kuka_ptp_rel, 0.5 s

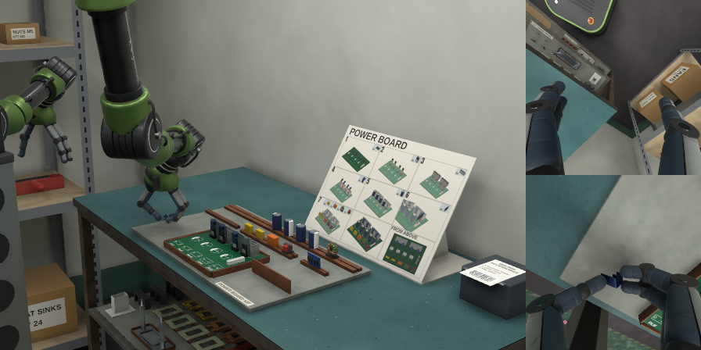R joints -29 10 72 39 -82 85, 437 51 35, 3 0 -100, 47 -89 2, 17, tips 0 -17 129, 12 17 130, -12 16 130. L joints 25 -13 120 -41 -100 -105, 324 412 175, 0 0 -100, -35 94 0, 126, tips 0 75 145, 12 -74 147, -12 -74 147. Torso joints 786. Base. Camera -685 -1256 654, 73 63 -28, 65 -76 0

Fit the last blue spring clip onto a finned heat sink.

R: PTP_REL {A1 6.48, A2 -13.35, A3 21.83, A4 -15.01, A5 -9.92, A6 -21.58}
R: GRIP(1.9)
L: PTP_REL {A1 -0.01, A2 0.06, A3 -0.08, A4 0.00, A5 -0.01, A6 0.00}
